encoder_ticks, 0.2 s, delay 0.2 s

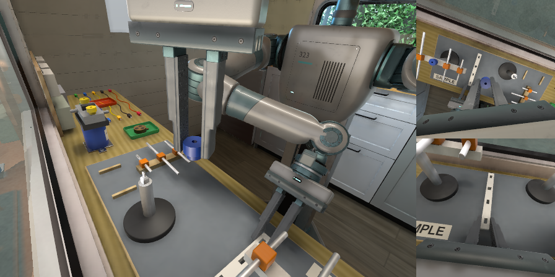R joints 84 -6 -103 101 -135 94 114, 583 152 29, 63 -3 -78, -5 -100 0, 24. L joints 106 13 -86 59 -80 104 73, 726 82 297, 0 0 -100, 42 -91 0, 28. Torso joints 752. Base. Camera 872 259 436, -61 -62 -49, -73 68 5
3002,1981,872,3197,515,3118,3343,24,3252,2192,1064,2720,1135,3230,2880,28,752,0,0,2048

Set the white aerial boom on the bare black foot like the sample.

3033,2023,890,3244,526,3099,3300,0,3255,2193,1060,2721,1142,3228,3002,0,752,0,0,2048
